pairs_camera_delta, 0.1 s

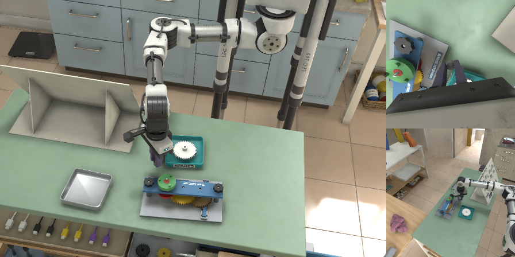R -114 98 1400, -7 69 72, -55 -63 55, 19. Base. Camera 2008, 6 -69 -72

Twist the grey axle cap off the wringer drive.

position x=-8 y=+9 z=+38 rotation rx=+0.7 ry=-4.5 rz=-5.3 grip=-19 | base forward=+0 left=+0 turn_left=+0.0
